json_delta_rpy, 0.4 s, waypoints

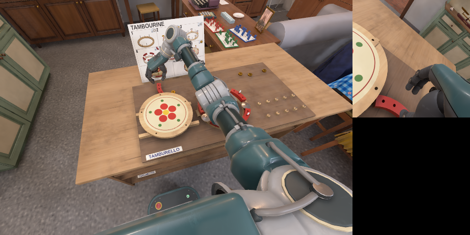R 671 -71 101, 0 0 -100, 0 100 0, 36, tips 14 21 124, 24 72 125, 6 72 125, -10 40 66, -22 39 60. Base. Camera 122 -21 581, 52 -14 -84, -27 -96 0

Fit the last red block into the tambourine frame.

{"arm": {"position": {"x": -2.0, "y": -0.2, "z": -68.9}, "rotation": {"roll": 0.0, "pitch": 0.2, "yaw": 0.0}, "thumb": {"thumb_x": 0.1, "thumb_y": 0.1, "thumb_z": 0.0}, "index": {"index_x": -0.2, "index_y": -0.7, "index_z": 0.0}, "middle": {"middle_x": 0.0, "middle_y": 0.5, "middle_z": 0.0}, "ring": {"ring_x": 0.0, "ring_y": 0.2, "ring_z": 0.1}, "little": {"little_x": 0.2, "little_y": 0.1, "little_z": 0.1}}}
